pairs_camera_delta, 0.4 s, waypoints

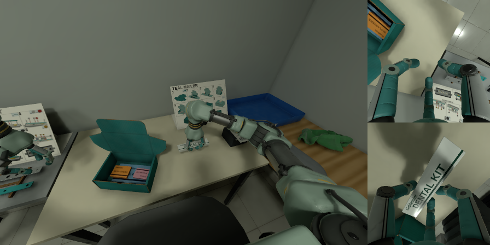R 51 128 664, 0 76 65, 29 62 -73, 36, tips 0 -35 147, 15 15 143, -15 15 143. L -529 148 445, 0 76 65, -35 61 -71, 44, tips 0 30 146, 26 -15 147, -26 -15 146. Base. Camera 1412, 0 -76 -65

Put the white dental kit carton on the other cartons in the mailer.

R: position x=+30 y=-19 z=-102 rotation rx=-0.3 ry=+3.3 rz=+2.8 grip=-15 thumb thumb_x=+0 thumb_y=+15 thumb_z=-4 index index_x=-3 index_y=-8 index_z=-3 middle middle_x=+4 middle_y=-9 middle_z=-3 | L: position x=+0 y=+0 z=+0 rotation rx=+0.1 ry=+0.0 rz=+0.0 grip=+1 thumb thumb_x=+0 thumb_y=+0 thumb_z=+0 index index_x=+0 index_y=+0 index_z=+0 middle middle_x=+0 middle_y=+0 middle_z=+0 | base forward=+0 left=+0 turn_left=+0.0
